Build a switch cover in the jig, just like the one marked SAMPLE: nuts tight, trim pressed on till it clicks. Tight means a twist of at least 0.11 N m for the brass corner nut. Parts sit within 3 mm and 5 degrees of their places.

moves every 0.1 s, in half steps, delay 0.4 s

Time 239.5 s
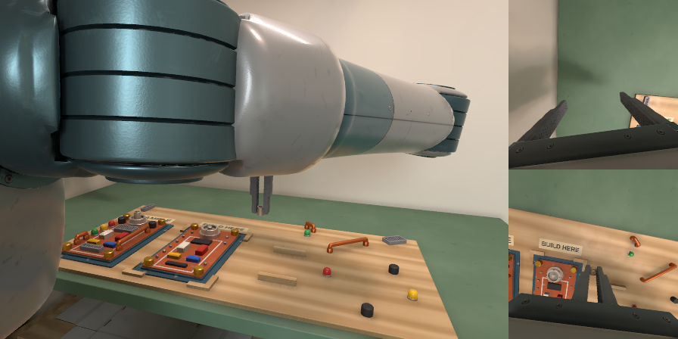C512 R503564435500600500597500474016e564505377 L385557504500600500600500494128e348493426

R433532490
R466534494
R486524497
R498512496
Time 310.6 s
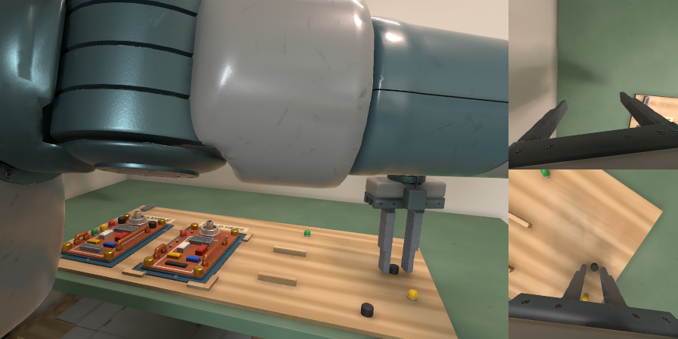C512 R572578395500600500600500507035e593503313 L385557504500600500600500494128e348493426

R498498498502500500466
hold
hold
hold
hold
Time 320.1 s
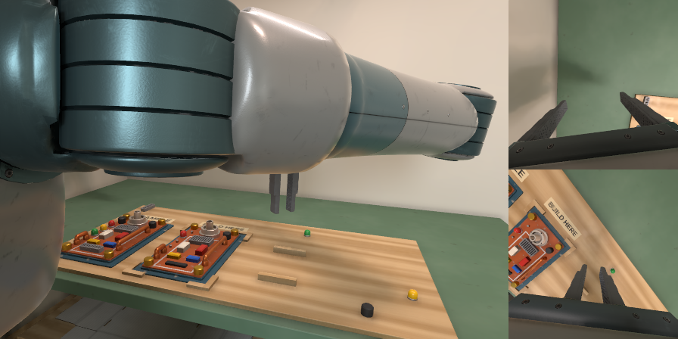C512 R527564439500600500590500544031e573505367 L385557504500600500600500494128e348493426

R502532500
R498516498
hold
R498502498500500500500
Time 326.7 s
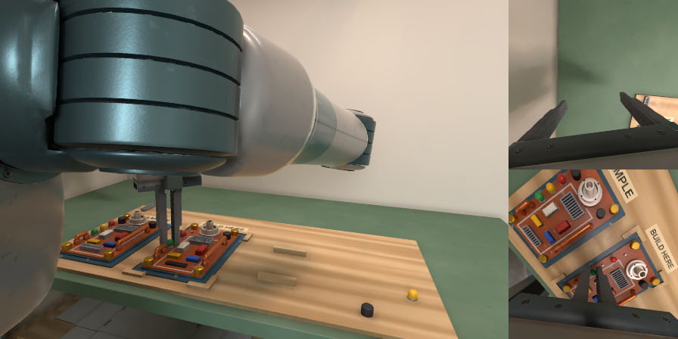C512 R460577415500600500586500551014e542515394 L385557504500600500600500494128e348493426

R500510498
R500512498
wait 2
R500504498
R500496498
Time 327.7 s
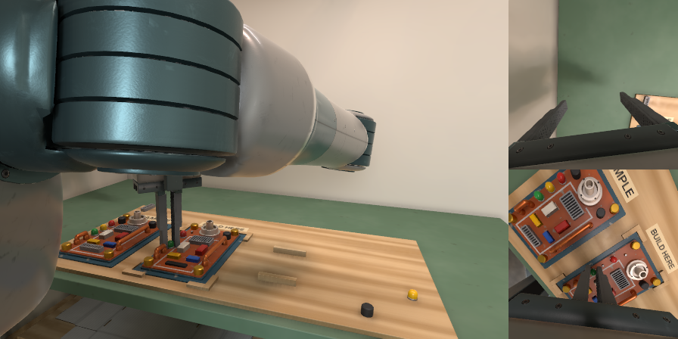C512 R460577415500600500586500551014e542516393 L385557504500600500600500494128e348493426

hold
hold
R500498498
R500502498
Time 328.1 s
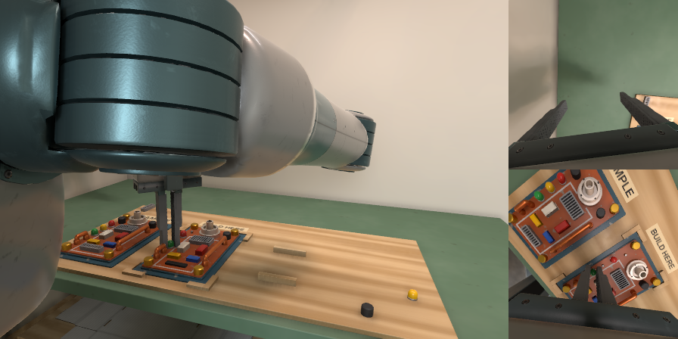C512 R460577415500600500586500551014e542516393 L385557504500600500600500494128e348493426

hold
R500502498500500500515
R500502498500500500504
R500498498
R500480498
R504458496
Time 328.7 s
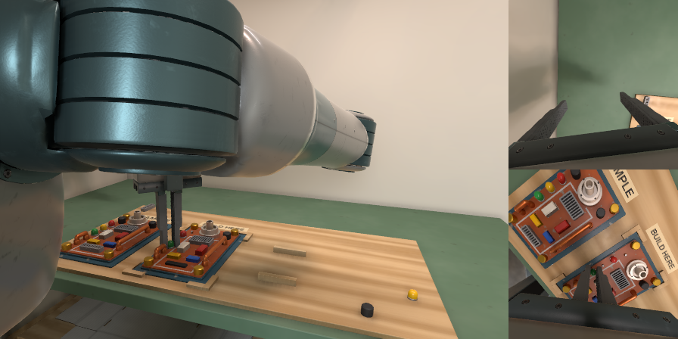C512 R460577415500600500586500551014e542516393 L385557504500600500600500494128e348493426

R517430491
R539418484500502500500
R573432474500504500500
R600460462500506500513
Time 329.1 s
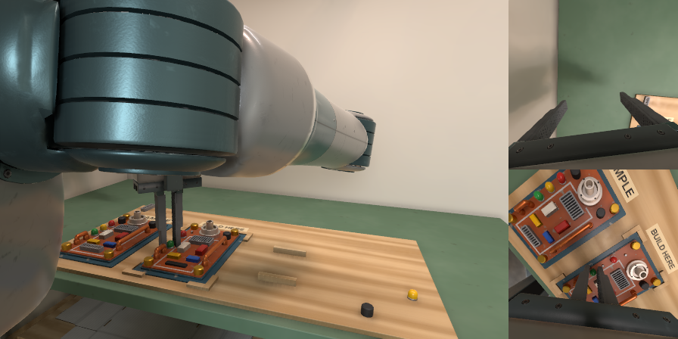C512 R460576415500600500586500551018e542514394 L385557504500600500600500494128e348493426

R620484455
R625496453498504500500
R625500453498504500500e602490396
R625500453498504498500e596492390
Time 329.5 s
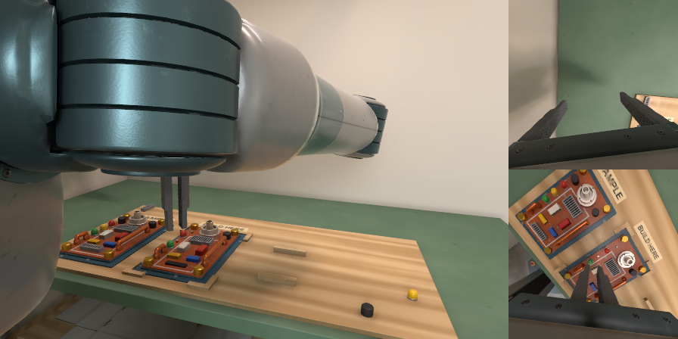C512 R468564413500600501587500550021e551508388 L385557504500600500600500494128e348493426

R626500455500504498500e591490382
R623498453500504498500
R623500453500506498500
R623498453
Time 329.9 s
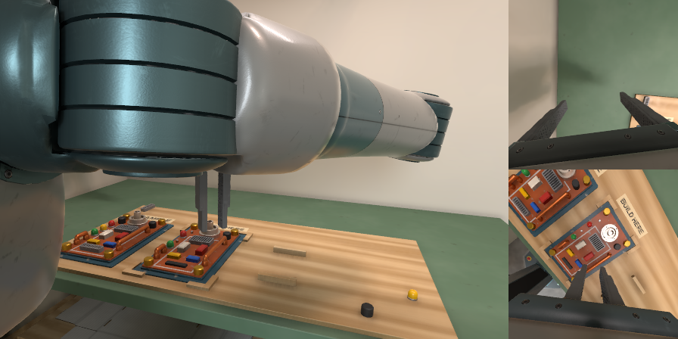C512 R489563405499600500588500548031e569506371 L385557504500600500600500494128e348493426

R626500455498504500500
R626500455498504500500
R624500455500506500500
R623498453
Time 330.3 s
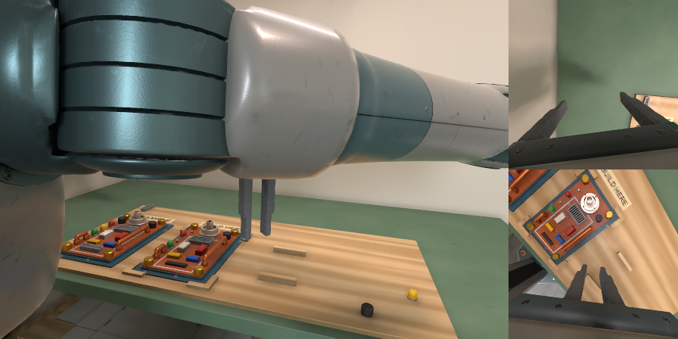C512 R511563398500600501589500545031e583505349 L385557504500600500600500494128e348493426

R623498453500504498500
R623498453500504498500
R624500455500506498500
R624502455
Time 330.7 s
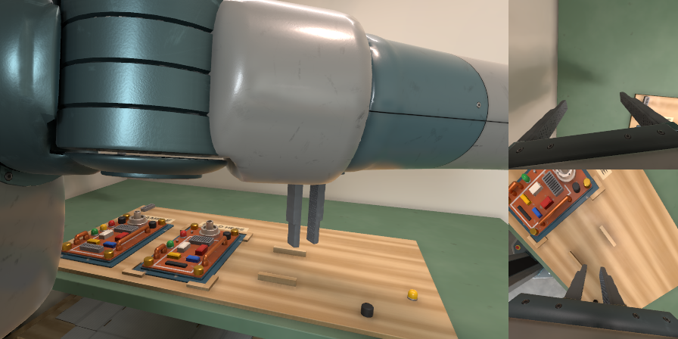C512 R532564390499600500590501543031e591503325 L385557504500600500600500494128e348493426

R620514455500504498500
R608528460500504498500
R576544469500504498500
R541552484
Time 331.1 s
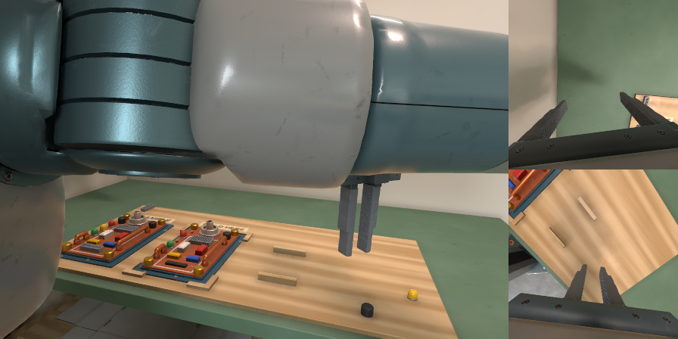C512 R554564383499600500591501540031e594500305 L385557503500600500600500494128e348493426

R514544493
R502532498
R498516498
hold
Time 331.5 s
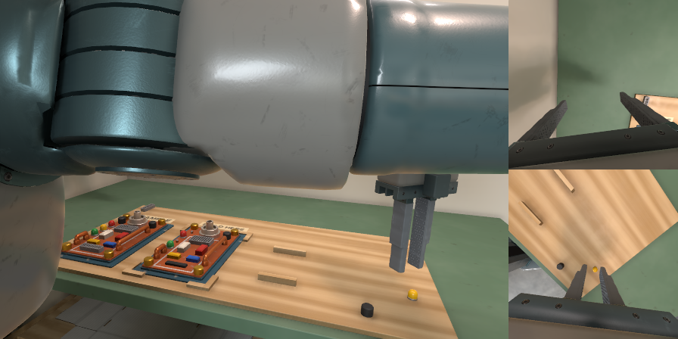C512 R571569377499600500592501538031e593498295 L385557503500600500600500494128e348493426

R498500498
hold
hold
hold
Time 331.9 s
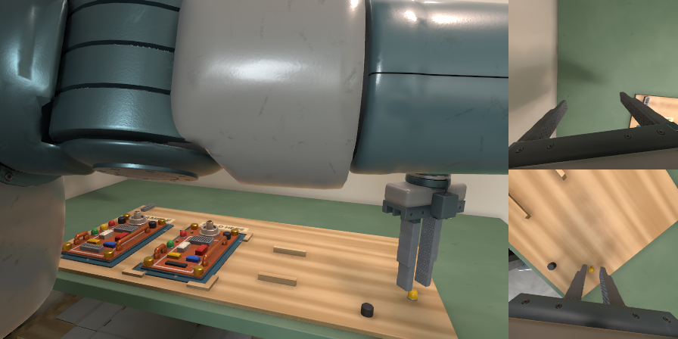C512 R572575377500600500592500538031e593498294 L385557504500600500600500494128e348493426

hold
hold
R496496500
hold
hold
R498498498
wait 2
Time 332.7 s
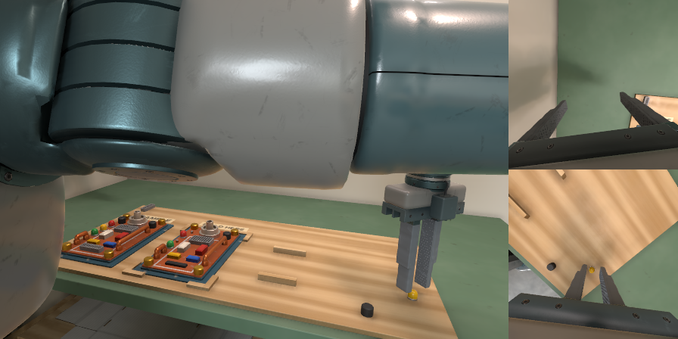C512 R572575377500600500592500538031e593498295 L385557503500600500600500494128e348493426

R498508492
R497518486
R497522488
R498518492
R498512496
hold
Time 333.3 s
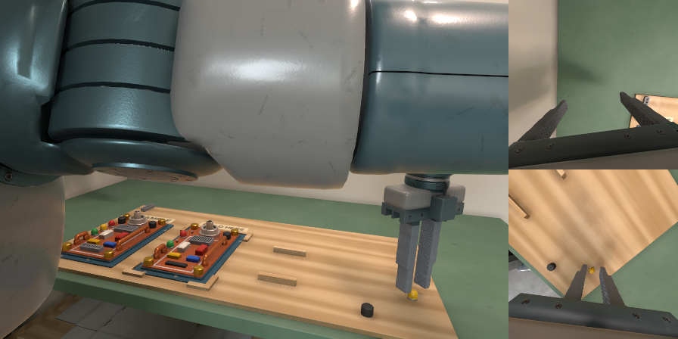C512 R572577376500600500592500538031e593498294 L385557504500600500600500494128e348493426

hold
hold
R498498498500500500469
hold
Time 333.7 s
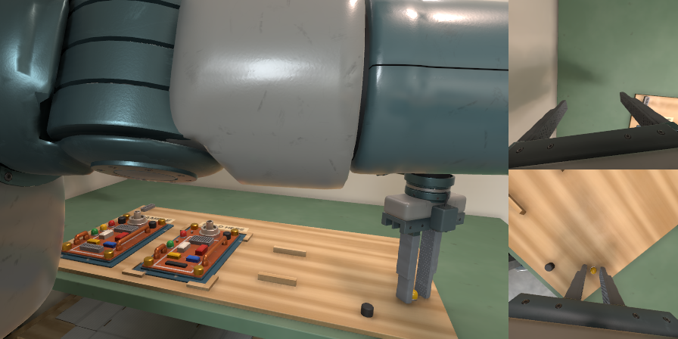C512 R571579375500600500592500538031e593498294 L385557504500600500600500494128e348493426

hold
hold
hold
R498498500
R498500500
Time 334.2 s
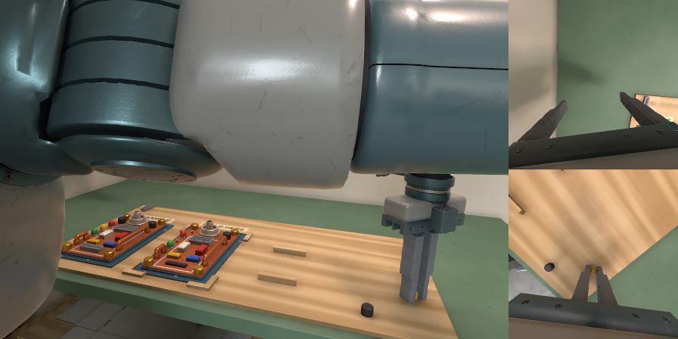C512 R571580375500600500592500538014e593498294 L385557503500600500600500494128e348493426

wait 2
R498474498
R494448498500502500500
R476420507500504500500
R449412519500506500500
R416432535500506500500
R389462547500506500500e504516600
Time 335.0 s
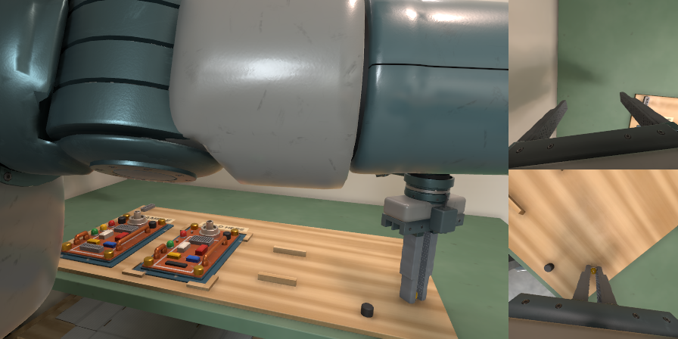C512 R571578375500600500592500538014e593498293 L385557504500600500600500494128e348493426

R373486552498506500500e501516620
R367496554500508500500e492520631
R367498554500508500500e484520639
R367498554500508500500
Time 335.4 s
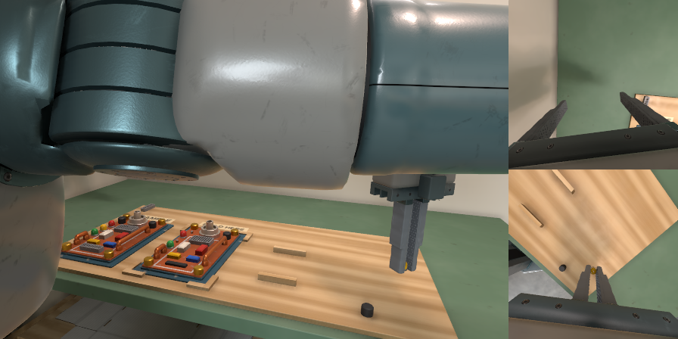C512 R562565379500600501594500535014e594499302 L385557503500600500600500494128e348493426

R367496554500506502500
R365498554500506502500
R365498554500506502500
R365498554502508500500
